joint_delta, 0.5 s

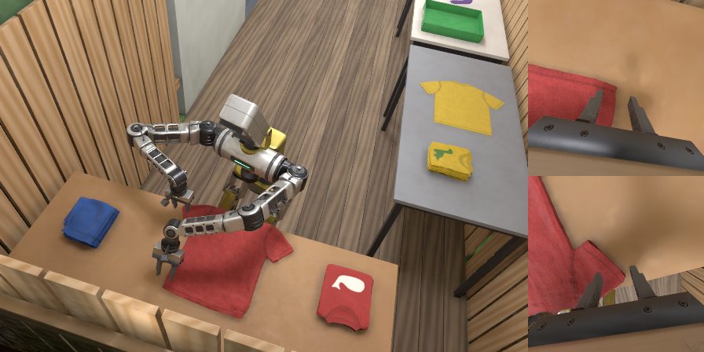R joints 97 52 -94 130 -87 88 -113, 329 -166 837, 0 0 -100, 19 -98 0, 48. L joints 101 -4 -113 59 -98 67 -102, 612 -20 839, 49 10 -87, 19 -98 0, 45. Torso joints 278. Base. Camera 1054 569 2322, -57 -28 -78, -52 85 7

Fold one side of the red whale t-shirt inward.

R467503478513456478511500 L474491485497482482520498 B500500500
